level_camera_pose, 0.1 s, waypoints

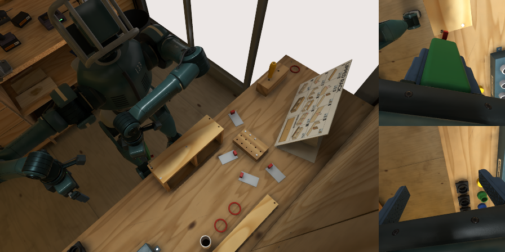R -450 803 230, 1 100 0, 69 0 -73, 110. L -239 834 358, -1 100 -1, 24 -1 -97, 42. Base. Camera 1147, -7 87 49, 100 8 0
R388701308501600500569500427110 L440708340499600499524499403042 B500500500

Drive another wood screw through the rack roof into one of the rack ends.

R388701308501600501569500427110 L440710339499600499524499403032
